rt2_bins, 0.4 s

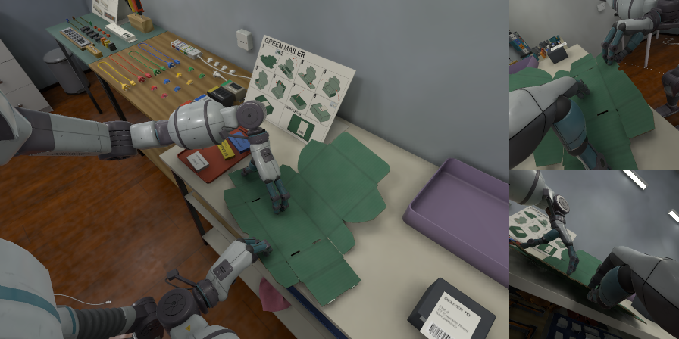R 461 -79 47, 73 7 -68, 68 1 73, 0, tips 21 46 153, 29 64 154, 5 65 153. L 587 92 26, -21 3 -98, -2 100 4, 119, tips 22 33 141, 30 -149 141, 6 -149 142. Base. Camera 295 -381 778, 33 57 -75, 81 -58 -7

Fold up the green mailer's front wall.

0 132 132 125 123 129 120 255 128 128 128 128 128 128 128 128 128 132 129 113 126 128 124 0 128 128 128 128 128 128 128 128 128 128 128 128
